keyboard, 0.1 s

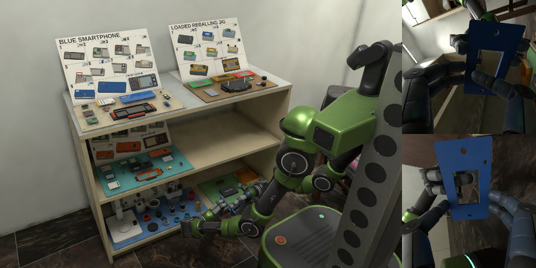R 151 1127 1140, -79 33 -51, 7 88 46, 61, tips 0 -39 145, 12 39 147, -12 39 147. L 122 1094 1148, 79 -33 51, 8 89 45, 8, tips 0 12 128, 12 -12 131, -12 -12 131. Base. Camera 1365, 0 52 86, 100 0 0

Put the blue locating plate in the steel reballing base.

R> x15 L> z11 thumb 0 3 1 index 0 -4 0 middle 0 -3 0
